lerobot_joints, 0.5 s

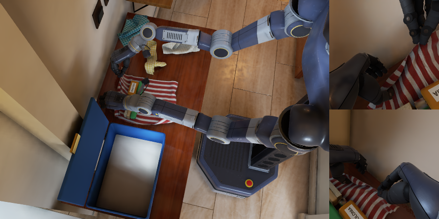R joints -6 53 5 34 39 -51 -32, 718 -32 91, 5 41 -91, 90 38 22, 0, tips 16 40 125, 21 49 125, 7 46 125, -12 47 121, -28 49 109. L joints -16 40 12 47 -10 -29 7, 724 83 38, 33 -9 -94, -94 4 -33, 40, tips 15 -19 124, 21 -74 125, 4 -74 125, -12 -75 122, -27 -77 109. Torso joints 620. Base. Camera 402 538 1233, 7 -37 -93, -97 -23 2
{"right_j1.pos": -5.7, "right_j2.pos": 53.4, "right_j3.pos": 5.1, "right_j4.pos": 34.1, "right_j5.pos": 38.7, "right_j6.pos": -50.5, "right_j7.pos": -32.3, "right_grip.pos": 0, "right_thumb_x.pos": 16.0, "right_thumb_y.pos": 40.4, "right_thumb_z.pos": 124.8, "right_index_x.pos": 20.9, "right_index_y.pos": 48.8, "right_index_z.pos": 125.2, "right_middle_x.pos": 7.4, "right_middle_y.pos": 46.3, "right_middle_z.pos": 125.1, "right_ring_x.pos": -12.3, "right_ring_y.pos": 46.7, "right_ring_z.pos": 121.2, "right_little_x.pos": -28.0, "right_little_y.pos": 48.7, "right_little_z.pos": 108.8, "left_j1.pos": -16.1, "left_j2.pos": 39.5, "left_j3.pos": 11.6, "left_j4.pos": 47.1, "left_j5.pos": -9.6, "left_j6.pos": -29.2, "left_j7.pos": 7.4, "left_grip.pos": 42, "left_thumb_x.pos": 15.4, "left_thumb_y.pos": -19.1, "left_thumb_z.pos": 124.0, "left_index_x.pos": 20.7, "left_index_y.pos": -74.4, "left_index_z.pos": 125.1, "left_middle_x.pos": 3.9, "left_middle_y.pos": -73.8, "left_middle_z.pos": 125.0, "left_ring_x.pos": -12.4, "left_ring_y.pos": -75.4, "left_ring_z.pos": 122.0, "left_little_x.pos": -27.3, "left_little_y.pos": -77.2, "left_little_z.pos": 109.3, "t1.pos": 620.0, "forward.pos": 0.0, "left.pos": 0.0, "turn_left.pos": 0.0}

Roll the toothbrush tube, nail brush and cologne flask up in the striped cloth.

{"right_j1.pos": -5.7, "right_j2.pos": 53.5, "right_j3.pos": 5.1, "right_j4.pos": 34.1, "right_j5.pos": 38.7, "right_j6.pos": -50.6, "right_j7.pos": -32.3, "right_grip.pos": 0, "right_thumb_x.pos": 19.0, "right_thumb_y.pos": 72.4, "right_thumb_z.pos": 109.0, "right_index_x.pos": 19.0, "right_index_y.pos": 30.4, "right_index_z.pos": 116.3, "right_middle_x.pos": 5.2, "right_middle_y.pos": 38.2, "right_middle_z.pos": 120.2, "right_ring_x.pos": -12.3, "right_ring_y.pos": 46.5, "right_ring_z.pos": 121.1, "right_little_x.pos": -27.9, "right_little_y.pos": 48.6, "right_little_z.pos": 108.7, "left_j1.pos": -16.3, "left_j2.pos": 38.5, "left_j3.pos": 11.6, "left_j4.pos": 48.4, "left_j5.pos": -9.5, "left_j6.pos": -29.6, "left_j7.pos": 7.5, "left_grip.pos": 32, "left_thumb_x.pos": 15.0, "left_thumb_y.pos": -24.1, "left_thumb_z.pos": 124.0, "left_index_x.pos": 20.6, "left_index_y.pos": -68.6, "left_index_z.pos": 125.1, "left_middle_x.pos": 3.9, "left_middle_y.pos": -68.1, "left_middle_z.pos": 125.0, "left_ring_x.pos": -12.5, "left_ring_y.pos": -66.6, "left_ring_z.pos": 122.0, "left_little_x.pos": -27.4, "left_little_y.pos": -69.8, "left_little_z.pos": 109.3, "t1.pos": 620.0, "forward.pos": -0.1, "left.pos": 0.0, "turn_left.pos": 0.0}
